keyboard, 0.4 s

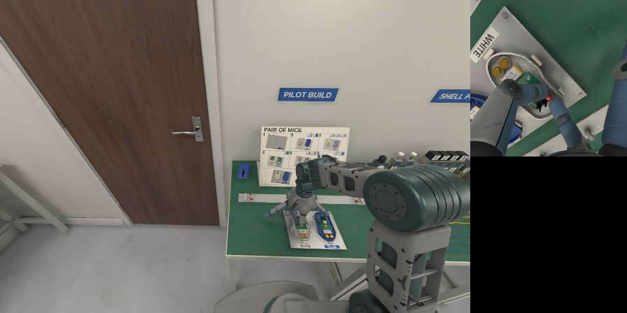R 253 669 409, 4 100 0, 0 0 100, 10, tips 0 -15 158, 121 0 141, 0 14 158, -122 0 140. Base. Camera 708, 0 64 76, 100 0 0

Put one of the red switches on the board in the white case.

> f2 s1 x10
